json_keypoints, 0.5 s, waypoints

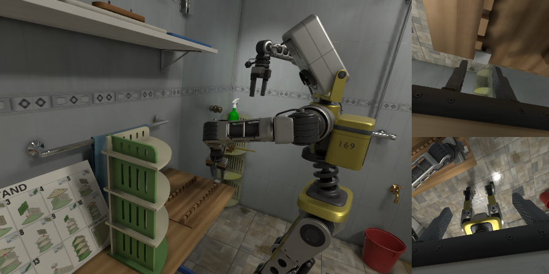R 348 -77 521, 0 0 -100, 0 -100 0, 110. L 481 -11 59, 7 -33 -94, 98 22 0, 46. Base. Camera -108 928 602, 57 -77 -28, -79 -61 8
{"right": {"points": [348.0, -77.5, 640.5, 348.0, -12.5, 520.5, 348.1, -142.5, 520.5]}, "left": {"points": [472.8, 28.7, 172.2, 513.6, -3.8, 59.2, 449.3, -18.2, 59.4]}, "base": [0.0, 0.0, 0.000]}

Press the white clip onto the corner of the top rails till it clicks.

{"right": {"points": [348.2, -77.4, 640.6, 348.2, -12.3, 520.6, 348.2, -142.3, 520.5]}, "left": {"points": [473.5, 29.5, 157.4, 514.7, -2.8, 44.5, 450.4, -17.4, 44.5]}}
